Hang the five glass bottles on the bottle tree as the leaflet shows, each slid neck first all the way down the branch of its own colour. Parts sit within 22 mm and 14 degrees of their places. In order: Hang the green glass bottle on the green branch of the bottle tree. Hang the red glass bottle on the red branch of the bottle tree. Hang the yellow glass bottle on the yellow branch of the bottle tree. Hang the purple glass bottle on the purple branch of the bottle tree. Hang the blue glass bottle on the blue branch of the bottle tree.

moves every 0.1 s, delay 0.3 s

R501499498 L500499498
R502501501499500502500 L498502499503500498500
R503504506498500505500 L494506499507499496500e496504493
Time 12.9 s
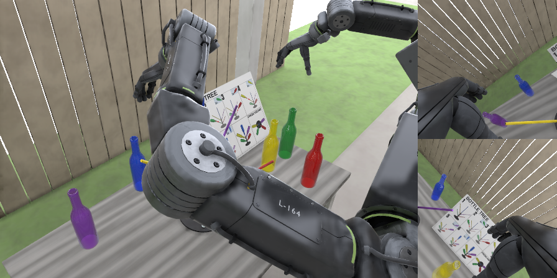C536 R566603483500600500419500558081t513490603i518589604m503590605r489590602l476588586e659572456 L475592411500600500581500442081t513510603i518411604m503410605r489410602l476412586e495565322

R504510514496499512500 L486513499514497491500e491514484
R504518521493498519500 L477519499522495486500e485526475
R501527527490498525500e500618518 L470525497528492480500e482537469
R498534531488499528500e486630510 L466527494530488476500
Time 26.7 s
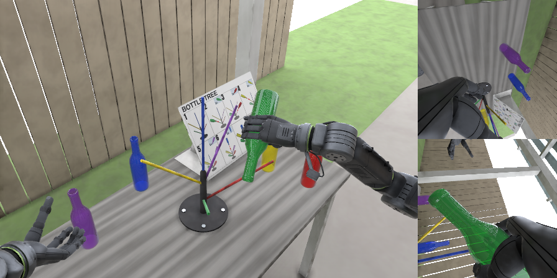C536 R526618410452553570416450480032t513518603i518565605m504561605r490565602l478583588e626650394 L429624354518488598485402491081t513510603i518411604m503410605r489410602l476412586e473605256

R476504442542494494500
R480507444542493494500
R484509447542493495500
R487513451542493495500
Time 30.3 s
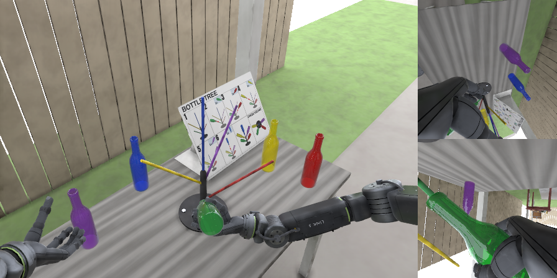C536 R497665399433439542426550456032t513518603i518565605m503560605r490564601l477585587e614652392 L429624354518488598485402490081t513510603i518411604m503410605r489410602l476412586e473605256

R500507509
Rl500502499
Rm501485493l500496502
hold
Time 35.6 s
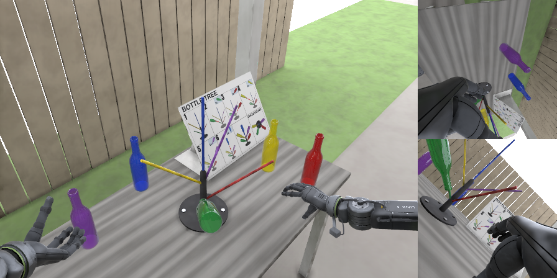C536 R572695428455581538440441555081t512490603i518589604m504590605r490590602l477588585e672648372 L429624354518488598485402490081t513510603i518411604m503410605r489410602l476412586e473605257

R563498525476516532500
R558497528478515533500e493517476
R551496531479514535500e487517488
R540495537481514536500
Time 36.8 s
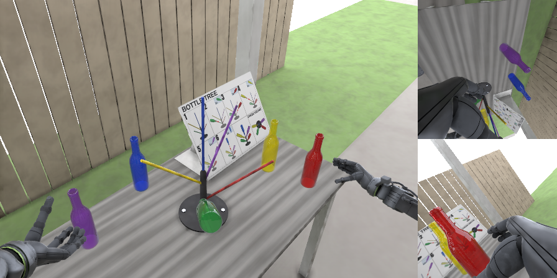C536 R613689464403510524523492597081t512490603i518589604m504590605r490590602l477588585e663661363 L429624354518488598486401491081t513510603i518411604m503410605r489410602l476412586e473605257

hold
hold
hold
hold
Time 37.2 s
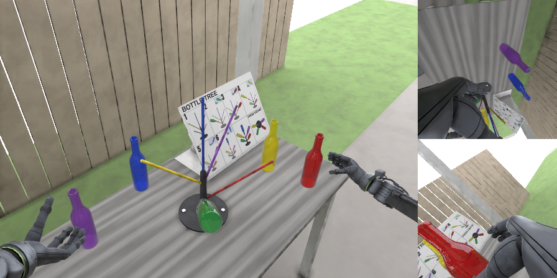C536 R611687469404500527527500596081t512490603i518589604m504590605r490590602l477588585e659661368 L429624354518488598486402490081t513510603i518411604m503410605r489410602l476412586e473605257

R484500503t500501500i500499500m500498500r500498500l500494504
R469500507t500504501i500496501m500495500r500495500l500480507
R458500510t500505501i500494501m500495500r500495500l500488505
R458499510t500508501i500493501m500495500r499495500l500501500
R464499508i500494500m500495500r499495500l500505499
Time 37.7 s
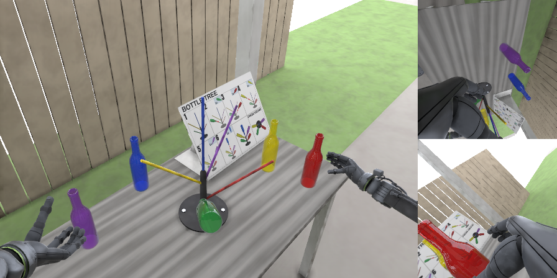C536 R608688470404500527527500596081t512490603i518588605m504589605r490589602l477585587e658662368 L429624354518488598486402490081t513510603i518411604m503410605r489410602l476412586e473605257

R473499506t500505500i500496500m500495500r500495500l500498501
R482499504t500504500i500496500m500495500r500495500l500490502
R489498503t500504500i500495500m500495500r500494500l500491501
Rt500505500m500495500r500495500l500497500
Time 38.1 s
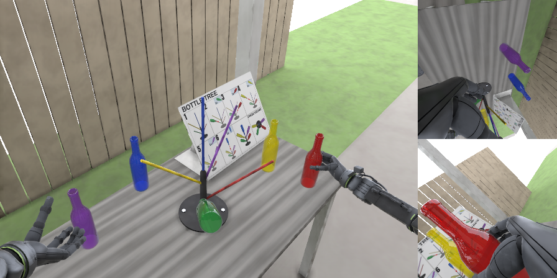C536 R594688474404500527527500596070t513498605i518580605m504582605r489582602l477580590e649664372 L429624354518488598485402491081t513510603i518411604m503410605r489410602l476412586e473605257

Rt500505500i500496500m500495500r500495500l500503500
Rt500504500i500495500m500495500r500495500
Rt500504500i500495500m500495500r500495500l500502500
Rt500504500i500495500m500495500r500495500
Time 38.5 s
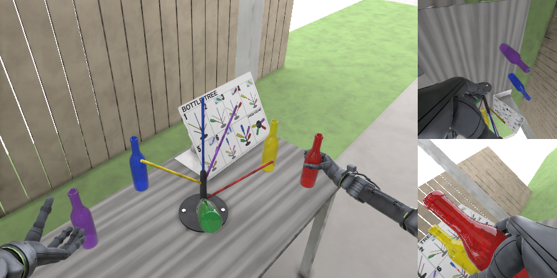C536 R590688475404500527527500596060t513503605i518575605m504576605r489575602l477571592e646664374 L429624354518488598486402490081t513510603i518411604m503410605r489410602l476412586e473605256

R500499499t500499500i500495500m500495500r500495500
Ri500495500m500495500r500495500
Ri500495500m500495500r500495500
Ri500495500m499495500r500495500
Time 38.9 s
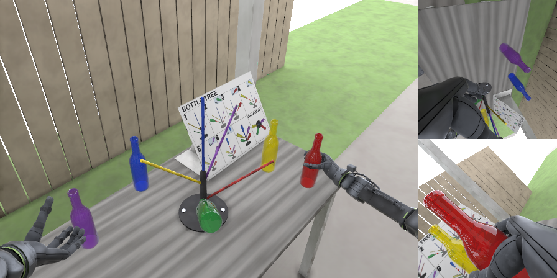C536 R590688475404500527527500596050t513507605i518569605m504571605r489570602l477574592e646664374 L429624354518488598486402490081t513510603i518411604m503410605r489410602l476412586e473605256

Ri500495500m499495500r500495500
Ri500500499m500495500r500495500
Ri500501500m500495500r500495500
Rm500495500r500501500
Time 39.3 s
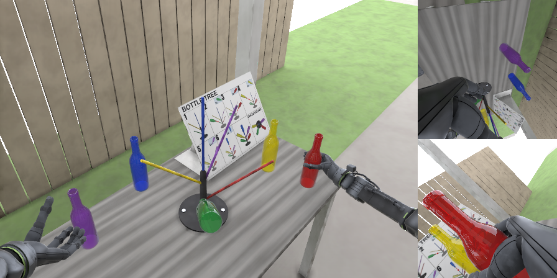C536 R590688475404500527527500596048t513505605i518564605m504565605r489564602l477574591e646664374 L429624354518488598486402490081t513510603i518411604m503410605r489410602l476412586e473605257

Rm500495500r500501500
Rm500495500
Rt500509500i500496499m500499499r500499500l500499500
Rt502528496i500487497m500495497r500497499l500498501
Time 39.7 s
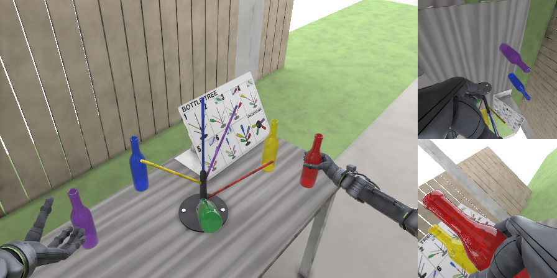C536 R590688475404500527527500596045t513504604i518564605m503559605r489562602l477574592e646664374 L429624354518488598486402490081t513510603i518411604m503410605r489410602l476412586e473605257

Rt503543488i499479494m501490496r500494499l500497501
Rt504543485i499477493m501487495r501492498l500496501
Rt503537487m501487495l501495501
R501495499t502535488r501492498l501495501
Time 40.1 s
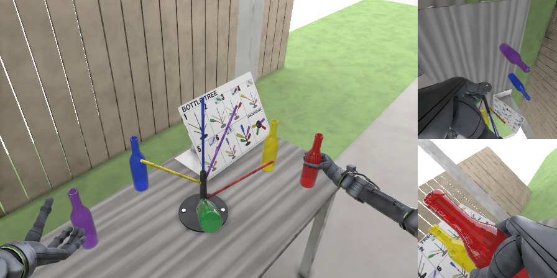C536 R590688475404500527527500596035t513512604i518561604m503557605r489562602l477574592e646664374 L429624354518488598486402490081t513510603i518411604m503410605r489410602l476412586e473605256

R501487500499500501500
R501475499502501498500
R499463496507502492500
R497459491514505484500
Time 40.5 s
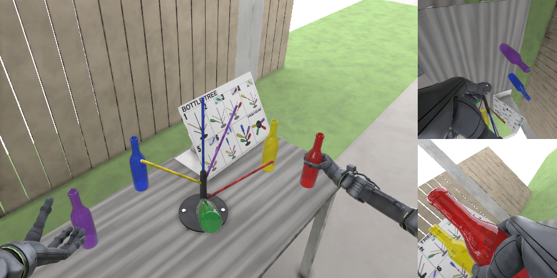C536 R590687475404500527527500596029t514516603i517560604m504556604r490560602l476572592e646664374 L429624354518488598486402491081t513510603i518411604m503410605r489410602l476412586e473605256

R496461488521507477500
R497464486525508472500
R497465484526509470500t500535488l502498500
R497465482526510470500
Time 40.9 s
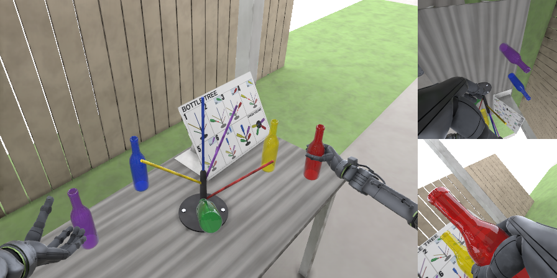C536 R590678474405506530529491595030t515516603i516560604m504555604r490560602l476572592e652663372 L429624354518488598486402490081t513510603i518411604m503410605r489410602l476412586e473605256

R497465481526511470500
R496464480526511470500e502506486
R496465479526512469500e505502489
R496465478526512469500e507500492
